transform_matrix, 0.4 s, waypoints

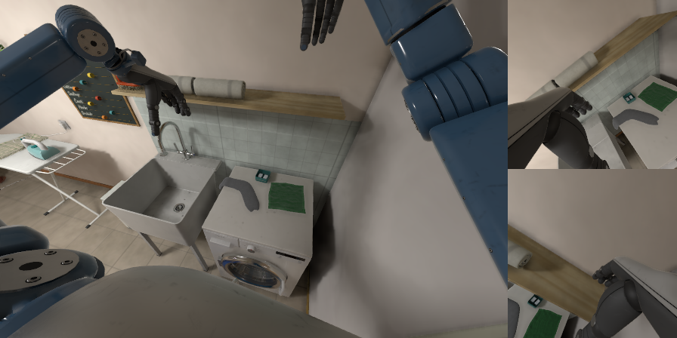R 829 103 816, 0 0 -100, 100 0 0, 136, tips 21 -15 175, 30 148 177, 6 149 178, -18 150 173, -40 147 146. L 574 503 596, -1 -4 -100, -100 -3 2, 136, tips 21 15 175, 30 -148 177, 6 -149 178, -18 -150 173, -40 -147 146. Camera 139 34 870, 70 25 -67, 34 -94 0
right matrix: 0.001 1.000 -0.002 0.829 1.000 -0.001 -0.003 0.103 -0.003 -0.002 -1.000 0.816; gripper: 0.136; thumb: 0.021 -0.015 0.175; index: 0.030 0.148 0.177; middle: 0.006 0.149 0.178; ring: -0.018 0.150 0.173; little: -0.040 0.147 0.146
left matrix: 0.029 -0.999 -0.014 0.574 -0.999 -0.028 -0.037 0.503 0.037 0.016 -0.999 0.596; gripper: 0.136; thumb: 0.021 0.015 0.175; index: 0.030 -0.148 0.177; middle: 0.006 -0.149 0.178; ring: -0.018 -0.150 0.173; little: -0.040 -0.147 0.146

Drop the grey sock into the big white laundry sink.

right matrix: 0.001 1.000 -0.001 0.828 1.000 -0.001 -0.001 0.103 -0.001 -0.001 -1.000 0.816
left matrix: -0.036 -0.999 -0.001 0.597 -0.999 0.036 -0.006 0.459 0.006 0.001 -1.000 0.562; thumb: 0.021 0.014 0.176; index: 0.030 -0.147 0.177; middle: 0.006 -0.147 0.178; ring: -0.018 -0.148 0.173; little: -0.040 -0.146 0.146
